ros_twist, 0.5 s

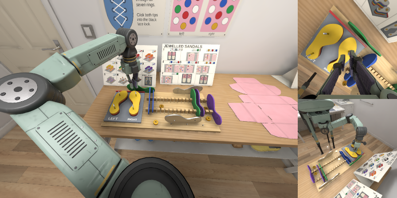R 708 120 138, 0 0 -100, 67 -74 0, 12. Base. Head 3 45. Camera 237 4 496, 71 4 -71, 5 -100 0

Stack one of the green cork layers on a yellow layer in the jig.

twist: {linear: {x: 0.118, y: 0.025, z: -0.006}, angular: {x: -0.01, y: -0.01, z: 1.24}}
gripper: {position: 0.012}
cmd_vel: {linear: {x: 0.000, y: 0.000}, angular: {z: 0.000}}
head: {pan: 0.00, tilt: 0.00}
